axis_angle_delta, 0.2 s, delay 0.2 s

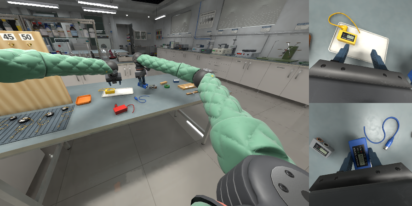R 910 -428 93, -10 -8 -99, -60 80 0, 45. L 1012 -222 109, 63 -14 -76, -22 -98 0, 66. Camera 140 -54 419, 72 -46 -52, -54 -84 0

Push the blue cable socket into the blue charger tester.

right position: -1.1 0.8 2.5; rotation: 0.32 0.03 -0.95 33.3; gripper: 3.5
left position: -9.9 -6.5 -0.7; rotation: 0.00 -0.02 1.00 8.3; gripper: 3.3
